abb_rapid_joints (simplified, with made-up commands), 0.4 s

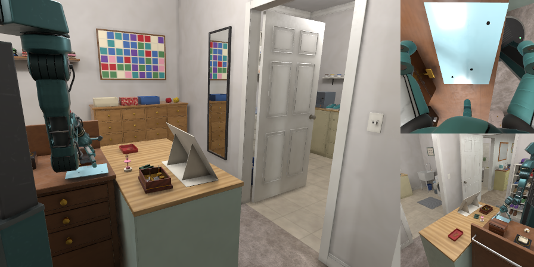R joints -48 5 117 -18 -85 -157, 350 252 121, 0 0 -100, -94 -35 0, 148, tips 0 -101 142, 87 50 142, -87 50 142. Torso joints 806. Base. Camera -422 -773 545, 88 41 -23, 43 -90 1
MoveAbsJ [-48.2,4.9,117.0,-17.6,-85.5,-156.6], v10, fine, tool0;
g_MoveTo 147.8;
Set_thumb [0.0,-101.1,141.6];
Set_index [87.3,50.4,142.1];
Set_middle [-87.0,50.2,142.3];
Set_torso [805.8];
Set_base [0.0,0.0,0.0];

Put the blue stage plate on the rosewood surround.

MoveAbsJ [-48.2,4.3,115.6,-17.8,-83.5,-155.9], v20, fine, tool0;
Set_thumb [0.0,-100.5,142.3];
Set_index [87.3,50.5,142.0];
Set_middle [-87.1,50.2,142.2];
